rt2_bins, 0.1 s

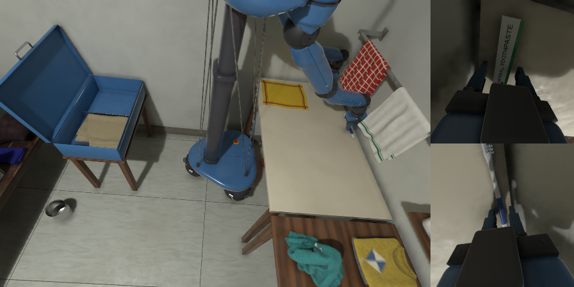R 686 -75 304, 34 -1 -94, 94 -2 34, 30. L 608 291 318, 0 0 -100, 0 -100 0, 62. Base. Camera -218 -918 1215, 7 58 -81, 99 2 10

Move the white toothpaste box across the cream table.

0 128 128 126 128 128 128 174 130 128 125 128 128 128 86 128 128 128
